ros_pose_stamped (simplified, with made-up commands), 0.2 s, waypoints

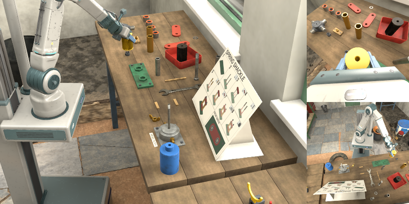R 374 463 146, 38 57 -73, 84 -55 0, 55. Base. Camera 625 -1486 1129, -6 81 -58, 100 5 -2
pose: {position: {x: 0.3737, y: 0.4627, z: 0.1458}, orientation: {x: -0.819, y: -0.442, z: -0.322, w: 0.171}}
gripper: {position: 0.0549}
base: {forward: 0.0000, left: 0.0000, turn_left: 0.000}

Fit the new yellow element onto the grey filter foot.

pose: {position: {x: 0.3885, y: 0.4532, z: 0.1640}, orientation: {x: -0.829, y: -0.423, z: -0.325, w: 0.166}}
gripper: {position: 0.0517}
